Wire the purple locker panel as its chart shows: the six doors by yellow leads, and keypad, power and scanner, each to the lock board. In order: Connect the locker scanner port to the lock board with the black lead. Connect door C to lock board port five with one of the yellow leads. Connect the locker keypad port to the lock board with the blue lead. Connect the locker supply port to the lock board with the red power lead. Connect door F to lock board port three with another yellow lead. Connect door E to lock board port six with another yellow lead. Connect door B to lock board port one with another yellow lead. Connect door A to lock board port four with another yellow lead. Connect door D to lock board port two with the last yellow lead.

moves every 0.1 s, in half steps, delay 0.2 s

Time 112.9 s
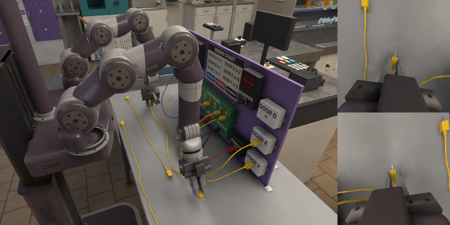C533 R527657368519592465408504460016e504535387 L472660520489591539596500527016e465540491

R491414570522470489500 L455456495484524498500
R489414569521470491500 L466434510486522492500
R488416573519468490500 L477422519491522486500
R487420575519466490500 L488420525494524483500
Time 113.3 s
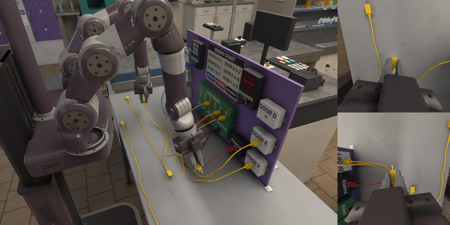C533 R525638382531594485418518445016e488517386 L464652517496595530600501509016e455529492

R484428578516466491500 L497424529500526485500
R481434579513464494500 L506430528504526484500
R479440580509462495500 L516438530506526485500
R475444578509462495500 L525444529507528488500
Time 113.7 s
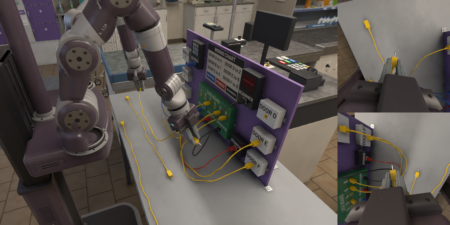C533 R523622397539592504435531431016e471506385 L461635522512596525599490491016e437514492

R476452576506464496500 L529452529507528492500
R475458574503464497500 L531460525509526493500
R473462573501464498500 L535466525509526495500
R469462576499462497500 L540468525509528495500
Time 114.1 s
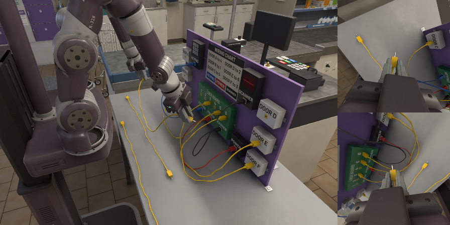C533 R518611414539590520456537418016e461501385 L466623528526593526594482470016e429509489

R470466581497462497500 L542474523508530497500
R470470585494462498500 L542476523508530497500
R475478589494462498500 L543478522509530499500
R480486593493462497500 L544480520509530499500
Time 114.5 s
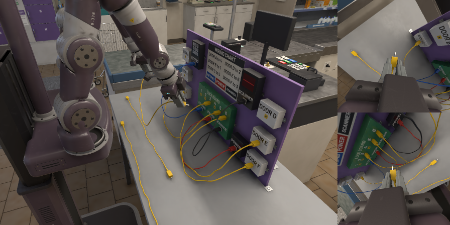C533 R513604429535589529481537409016e456499387 L474617533534591525585482450016e428508489

R488496599491464494500 L546482520509530499500
R496508602488466493500 L544484520508530501500
R507522602484468491500 L544484520510530502500
R517534597482472491500 L544486520512530503500
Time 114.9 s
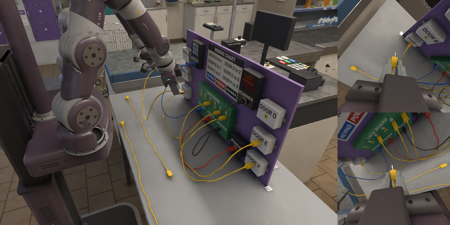C533 R509602449529590532506531405016e458501394 L484614538539589522572486432016e430510491

R526544590483478489500 L543490515512530503500
R530548585484482485500 L540496512509528504500
R538552578483484483500 L537508504506528507500
R547554566484488481500 L533520498505528509500
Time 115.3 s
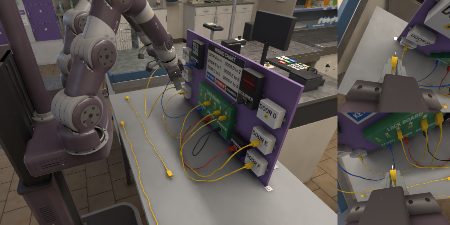C533 R513609469529593525527517405016e465511411 L493611543541589520555493417016e434513494

R548554547487494484500 L532526496503522508500
R545546527494498489500 L530528495503512503500
R530528510498498495500 L521518496502504501500
R513510501
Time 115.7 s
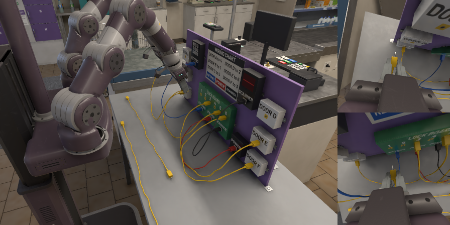C533 R522620483537591516536502407016e471526427 L501615544540591515538499408016e440518498

R499500497
hold
hold
R508510501 L515508480
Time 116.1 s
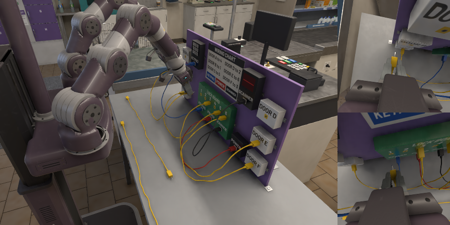C533 R526624485539591515537500407016e473530429 L504618543540591515536500407016e443520498

R516520502 L529518460
R522522504 L538522455
R524518505 L537516461
R523510507 L531508476
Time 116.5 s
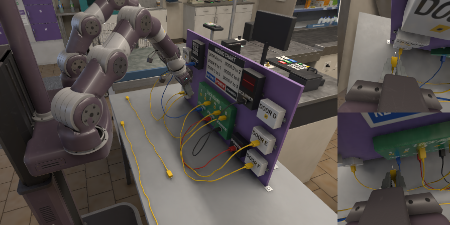C533 R527627486539591515536500407016e474532430 L507620540539591515537500407016e445521497

R519504506 L523504492
L512500498
R503498499
hold
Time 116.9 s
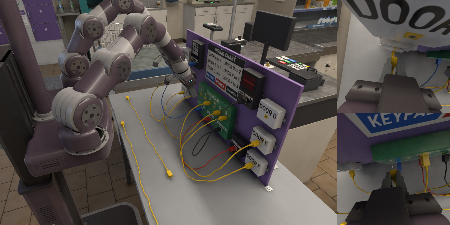C533 R533630487539591515536500407016e477537432 L514623535539591515537500407016e450523496

hold
hold
hold
L500498496
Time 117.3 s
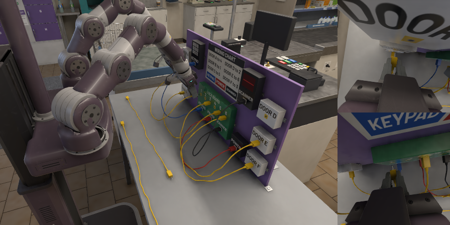C533 R533630488539591515537500407016e478537432 L514623535540591515537500407016e450524496

R500498496
L500496496
hold
hold
hold
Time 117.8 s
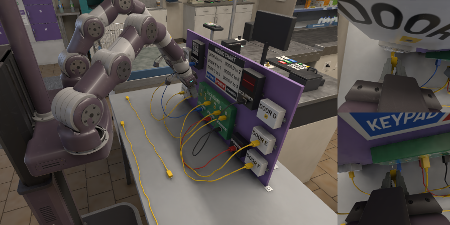C533 R533630487539591515537500407016e478537432 L515623535540591515536500407016e450524495

R501498498 L500498500
R504498500 L502498501
R506498500 L506498502
R506498500 L506498500
R508498501 L508498501
R510498502 L510498502
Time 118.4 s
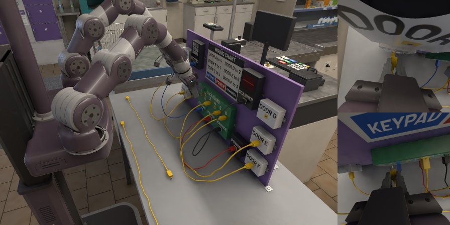C533 R534630488539591515537500407016e478538432 L516623535540591515537500407016e451524496

R516498504 L514498503
R519498506 L521498506
R525500508 L527498509
R529498509 L529498509
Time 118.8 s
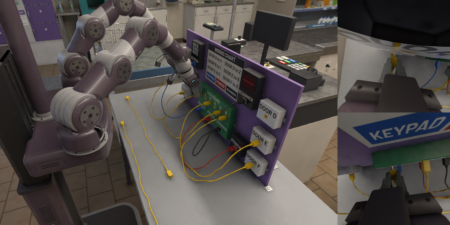C533 R536629488539591515536500407016e479540432 L517623536539591515536500407016e452525496

R534500512 L535500514
R535500514 L541500516
L539500516504498495500
L533500513
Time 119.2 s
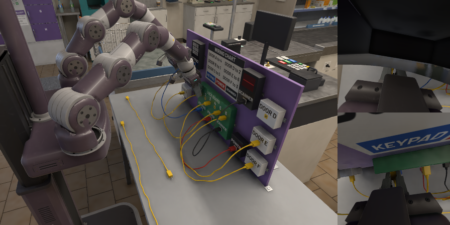C533 R538629489538592514536500407016e481544433 L518623536538592514536499407016e454528497

R522500509 L524500510
R513500505 L513500505
R502500501 L504500501
R497500497 L497500497
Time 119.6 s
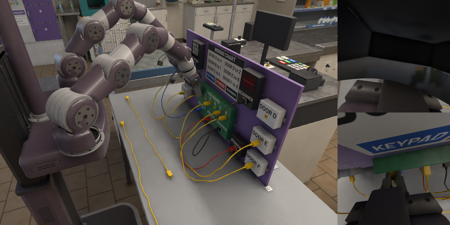C533 R538629489537592514536500407016e482545433 L519623536537592514537499407016e455529497

R495498496 L497498497
L497498497
hold
hold
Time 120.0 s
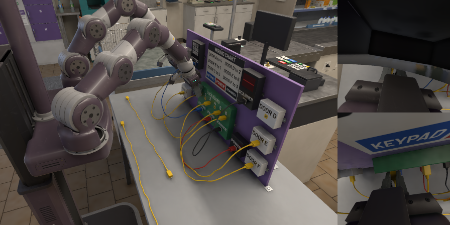C533 R538629489539591515536500407016e480540432 L519623536539591516537500407016e453526496

hold
hold
L493498495
R495498496
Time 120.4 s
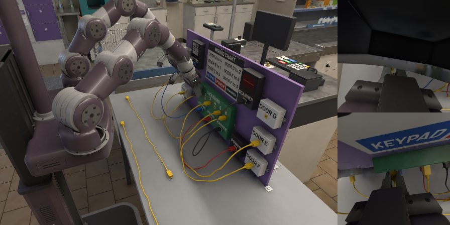C533 R538630489539591515536500407016e480540432 L519623536540590516537500407016e452526496

hold
hold
R497498497500500500511 L493498497500500500511
R495494496500500500518 L491494496500500500518
R482472491 L481476493
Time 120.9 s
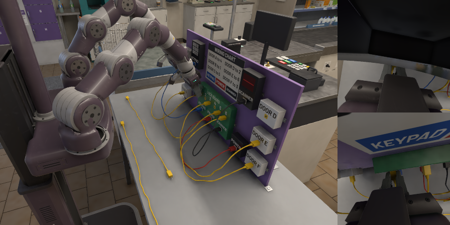C533 R538630489539591516536500407016e480540432 L519623536540590516537500407016e452525496

R469448485501502503500 L473456487499498502500
R459440479511506509500 L459442484501488503500
R454446475521512517500 L448440485501478503500
R459468458523518524500 L441464491500472504500
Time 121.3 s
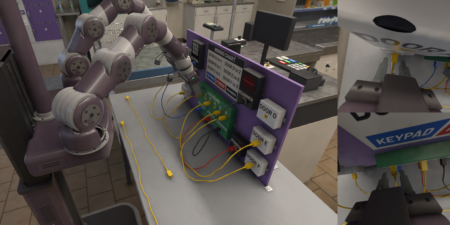C533 R534624488539591516536500407034e477535430 L515619536540590516537500407034e449522494

R465494443517524526500 L437494501499468508500
R470514434514526525500 L436518509497468512500
R475522434512528524500 L437528511497468512500
R475526434513530522500 L437530511500468511500
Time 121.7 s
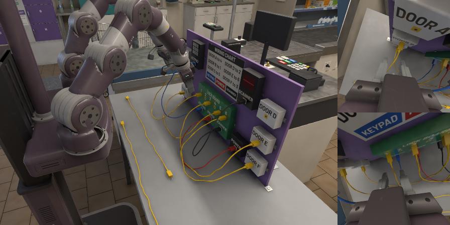C533 R526618480528593525523519404034e475523421 L503611534533591523554501416034e442514489

R476526432511534520500 L438530510500466511500
R476526430509534516500 L436530509501466509500
R478524431507534516500 L435530511501468507500
R480526432504536512500 L435530511503468508500
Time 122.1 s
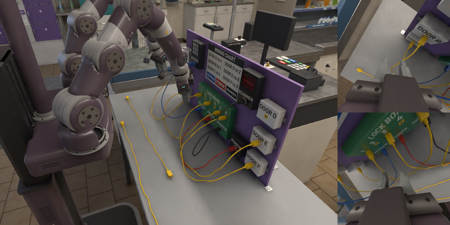C533 R521623466520594528497529404034e476519414 L490618537520594528572505431034e441514490

R479528429503538510500 L435530511503466508500
R480528427501538509500 L435532511504466506500
R480526427497536507500 L438530510505468504500
R481526430494534504500 L442528509506470502500
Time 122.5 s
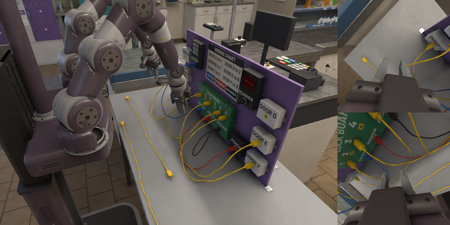C533 R516629452518594527470532410034e477516410 L477625540508594533586510450034e440516492

R481526434495532502500 L445526508506472502500
R482526439493530501500e503502499 L448524507506472500500e496514511
R482524439491528501500e507504503 L452522507504474500500e496514511
R482524437487526501500 L452522507504474500500
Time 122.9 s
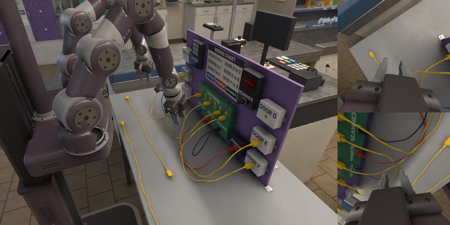C533 R512634438521596520447528420034e477516407 L465632542498593536595513471034e438520494

R481524434485528500500 L448524507505472498500
R479528425482532501500 L443528507506470496500
R477528422480534501500 L441528508507468494500
R476528421477532499500 L441528508507468494500
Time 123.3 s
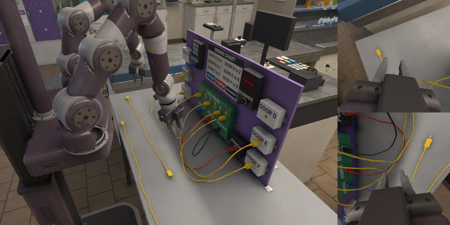C533 R509639425523597507431521431034e479516408 L454637544492592538599513491034e436524496

R477528424474530500500e513528516 L443528507507468494500
R477528428474528500500e516532515 L447530509505468493500
R479534433473528502500e523540524 L454538507506470491500
R483542441471526501500 L464548505506472490500
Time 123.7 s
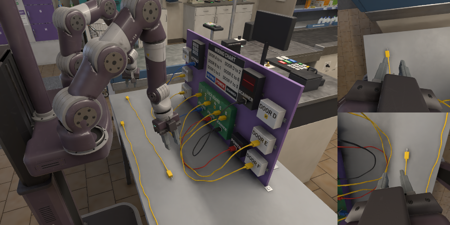C533 R504645409522597486416511446034e482520410 L442644546487591540599508514034e431530498

R487550462476520501500 L480552501504478491500
R494554483485512500500 L493548497502488494500
R498538495492506499500 L497530497
L499510497
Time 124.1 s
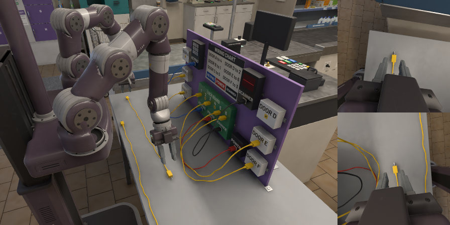C533 R501653398516592464408501461034e488531416 L434654548485591539594501534034e427539500

R498500499 L499498497501500498500
hold
R499500497 L499498497
R500510494500498500500 L499508504500496500500
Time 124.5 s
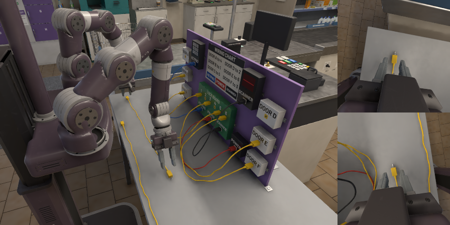C533 R500658397515590460407500464034e490537420 L434658548485591539593500536034e427543500

R502522490500496500500 L496520509500494500500
R501526492 L497526507
R500524496 L497524501500498500500
R498522495 L499520497
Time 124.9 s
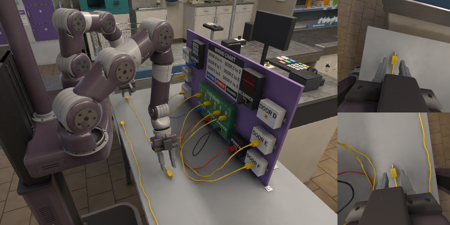C533 R501661396516590460407500462034e491539420 L434661549484591539592500538034e428546501

R499518497 L499516497
R501516498 L499516497
R499516497 L499516497
R498512499
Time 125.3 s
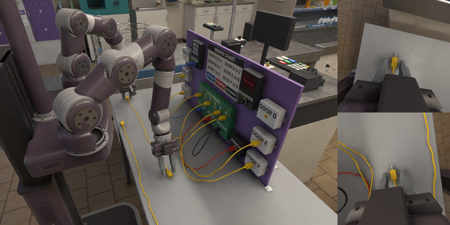C533 R501666396516590460408500462034e493544421 L434666550484591539592500539034e428550503

L499506497
hold
hold
R498504499 L499504497
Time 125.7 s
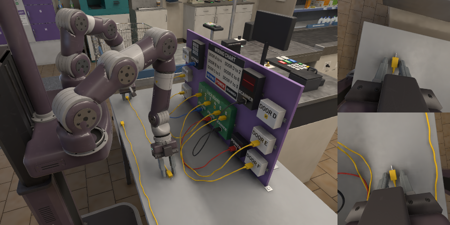C533 R501667396516590460407500462033e494546422 L434667550484591539592499539033e429552503

R498502499502500501467 L497502497500500500467
R498500499 L497500497
hold
R501500498
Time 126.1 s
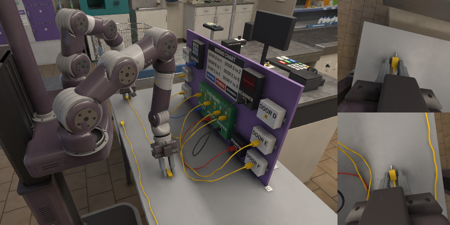C533 R500667396516591461408500462016e494546422 L434667549484591539592499539016e428552502

R500496500 L499496497
R498474506502496501500 L501474492499502502500
R497450514506492500500 L505448487499508504500
R498442521514484502500 L512430486499518508500
R504446527520476504500 L522426487499526513500
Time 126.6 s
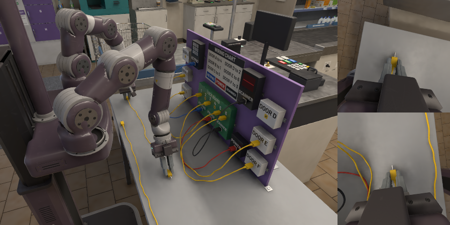C533 R501665397516591461408500461016e493544421 L434665549484591539592500539016e428550502

R513452538523472503500 L536428491498530514500
R523458546523472501500 L545430496498534514500
R527462550524470499500 L550430499497534514500
R527460552524468499500 L553428497496534511500
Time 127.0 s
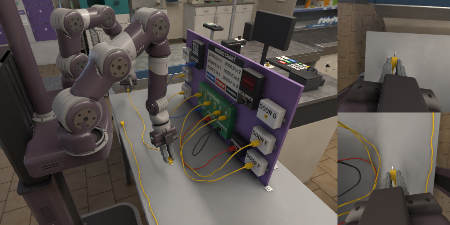C533 R502654403520595477415505447016e487530415 L439651547484590541597507522016e430537497

R527458552520468497500 L555428496494534509500
R526460549518468499500 L555426496495536507500
R527460550514466497500 L557424497494536504500
R527458550512464496500 L559424498494536504500
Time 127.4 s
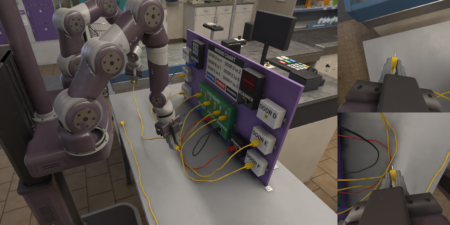C533 R508646414524597497429515431016e483521408 L450636546487589543599516497016e433525494

R526458549511464494500 L557426497493536501500
R524460546507464492500 L558426495492536499500
R525460545503462493500 L556426495493536497500
R525460545501462492500 L555430496493534495500
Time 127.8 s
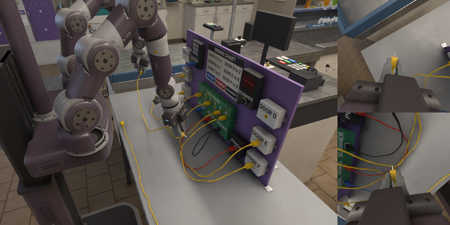C533 R513638425525596512450524417016e479517404 L462620546495591541594518471016e433515490

R523466539499468491500 L549440496496530494500
R519470533499474491500 L540450497496528494500
R516470530497474492500 L538450496496528494500
R519468533494470489500 L543444496497530492500
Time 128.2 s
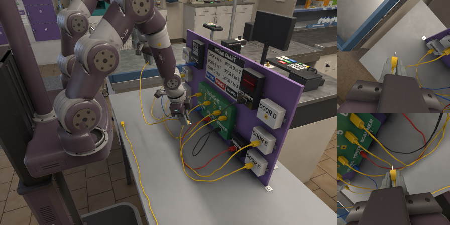C533 R519630434526594521475527407016e478514403 L474606545507593537584514448016e430509487

R522466537491468486500 L545442494497532490500
R524464538490468483500 L547442495498534488500
R524466538490468483500 L545446494500536489500
R526470538488468482500 L547450495501536487500
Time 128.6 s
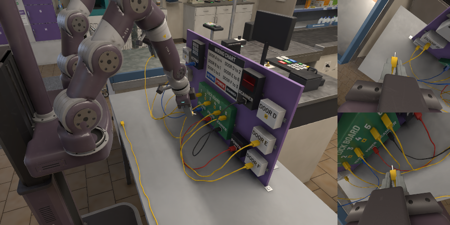C533 R523624442529593523498524403016e476513404 L483595545520593532571509431016e428507485

R532478534486470481500 L550462494500534489500
R536500528481472484500 L551490492497534492500
R539520520480476485500 L551514492495532496500
R537530515485484490500 L545530494496522499500
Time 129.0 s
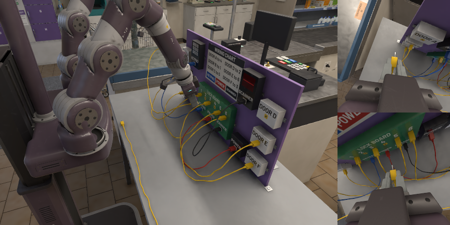C533 R529618450535591521523514404016e474513407 L493585544534591525552504415016e428506485

R530530510491490494500 L535530494496512499500
R516516502 L515516495499506497500
L501502496
hold
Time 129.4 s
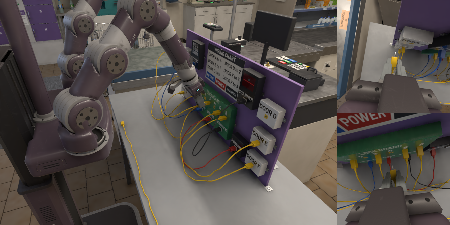C533 R537624454539591516536500407016e479520413 L503590543539591515537500407016e434511490

hold
L499498497
hold
R501500498 L501498498
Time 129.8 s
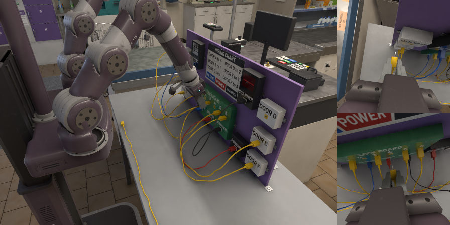C533 R538624454539591516537500407016e480521413 L504590543540590515536500407016e434511490

R499500497 L503498499
hold
hold
hold
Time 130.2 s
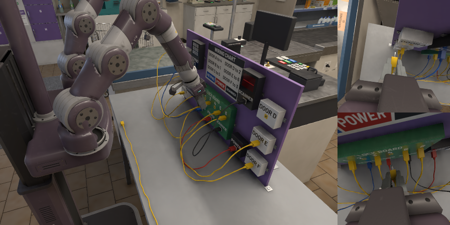C533 R538624454539591516536500407016e480521413 L504591543540590515536500407016e435511491

R506508502 L513506477
R513518505 L527516459
R520522504 L537520457
R524518505500500500500 L536518463
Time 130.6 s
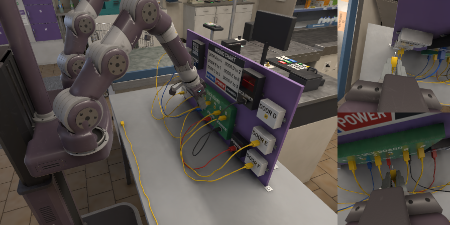C533 R538625455539591516536500407016e481522413 L505591542540590515536500407016e435511490

R523512507 L531510476
R519504507 L522504489
R511498504 L512498496
R503498499 L503498499500498500500
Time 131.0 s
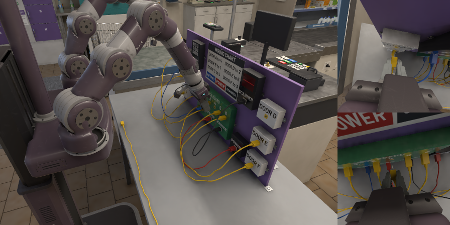C533 R543630456539591515536500407016e485526415 L513595535539591515536500407016e440513488

hold
hold
hold
hold
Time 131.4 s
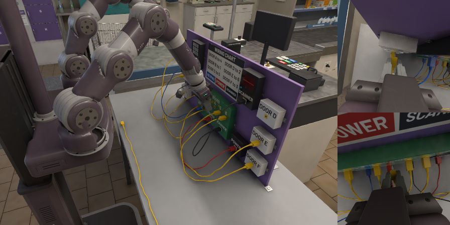C533 R545630457539591515536500407016e485527416 L515596535539591516537500407016e441514489

L497496497
R497496497
hold
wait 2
R503498499 L502500501
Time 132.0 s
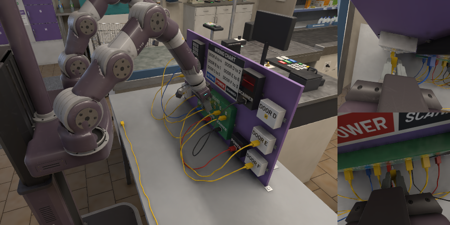C533 R545629457539591515536500407016e485527416 L515595535539591516537500407016e441514488

R506498500 L506500502
R506500500 L507498503
R506500500 L508498501
R508498501 L508498501
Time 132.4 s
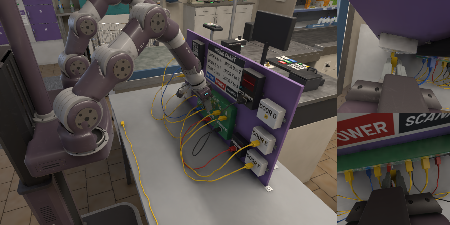C533 R546629457539591515536500407016e486528416 L516596535539591515537500407016e441514489

R510498502 L509500504
R514498503 L515500506
R520498508 L522500509
R528498511 L526500510
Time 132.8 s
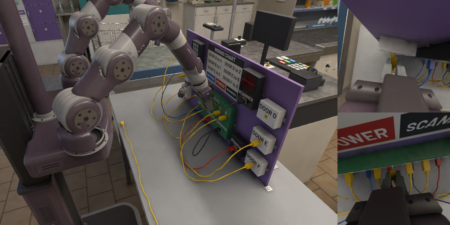C533 R547629457538591515536500407016e487529416 L517595536539591515537500407016e443515490

R530500510 L528500511
R536500512 L533500513
R541500516 L537500515
R543500517 L537500515
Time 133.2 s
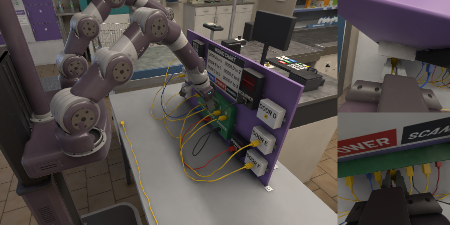C533 R548629458537592514536500407016e488531417 L519595536538591514537500407016e446518491

R535500514
R524500510 L526500510505500493500
R513500505 L515500506
R504500501 L506500502
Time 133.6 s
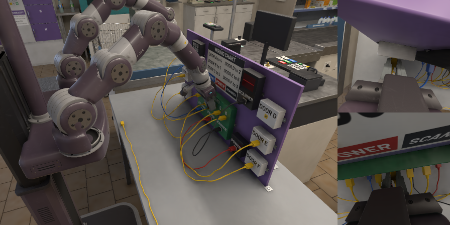C533 R549629458537592514536500407016e490534417 L519595536537592514537499407016e448520492

R496500499 L500500500
R497498497 L499500497
R497498497
hold
